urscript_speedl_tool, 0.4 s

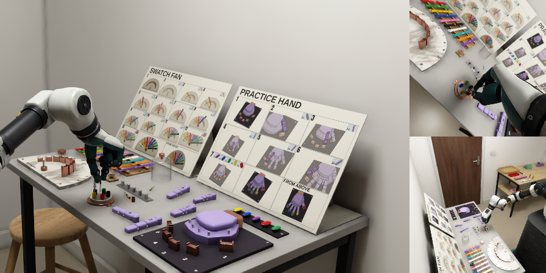R -232 436 1196, 0 100 0, 56 0 83, 0, tips 15 38 124, 16 55 125, 6 44 71, -10 41 63, -21 39 56. Base. Camera 509, 1 26 97, 100 -5 0

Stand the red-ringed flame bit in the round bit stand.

speedl(in_tool([-0.012, 0.006, 0.008, 0.00, 0.00, 0.00]), a=5)
rq_move(255)
set_thumb([0.000, 0.000, 0.000])
set_index([0.000, 0.000, 0.000])
set_middle([0.000, 0.000, 0.000])
set_ring([0.000, 0.000, 0.000])
set_little([0.000, 0.000, 0.000])
set_base([0.000, 0.000, 0.000])
